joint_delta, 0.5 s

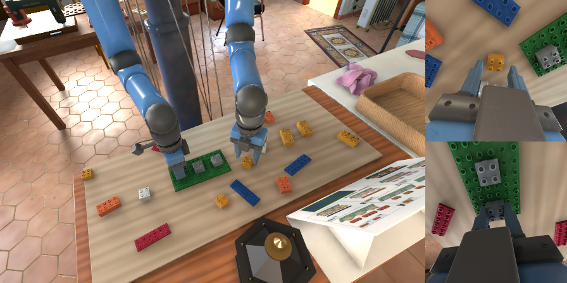R joints -5 0 98 0 -98 -82, 433 -183 845, 0 0 -100, 100 -5 0, 30. L joints -24 15 80 0 -95 -26, 490 31 854, 0 0 -100, -77 -63 0, 48. Torso joints 762. Base. Camera 857 -210 1432, -62 22 -75, 41 91 -7

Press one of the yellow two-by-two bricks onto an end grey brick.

R500500496500503500470 L501502486501512502500 B500500500
